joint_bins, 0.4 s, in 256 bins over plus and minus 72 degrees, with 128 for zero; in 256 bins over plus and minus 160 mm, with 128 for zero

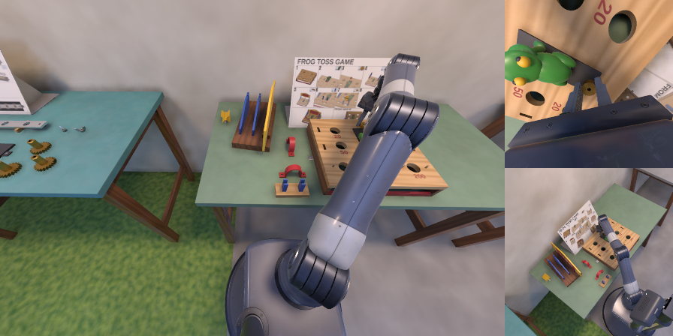R joints 31 53 35 0 92 -166, 583 -313 104, 1 0 -100, 71 70 0, 25. Torso joints 304. Base. Head 0 53. Camera 15 152 561, 60 0 -80, 0 -100 0

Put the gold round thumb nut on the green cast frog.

128 128 130 128 125 128 0 128 128 128 128 128 128
